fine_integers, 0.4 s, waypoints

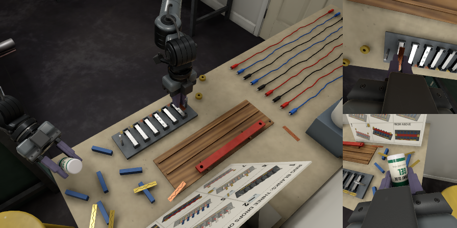R 374 -271 110, 73 43 -53, 51 -86 0, 38. L 283 98 67, 0 0 -100, 14 -99 0, 11. Base. Camera 747 -177 710, -53 28 -80, 47 88 0
37360,-27109,11005,-24535,-6653,-13594,3815,28301,9849,6716,31301,2232,-64,1088,0,0,0

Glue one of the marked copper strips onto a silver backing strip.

37392,-27102,11046,-24525,-6654,-13601,3026,28269,9910,5982,31293,2261,-58,0,-17,20,-3
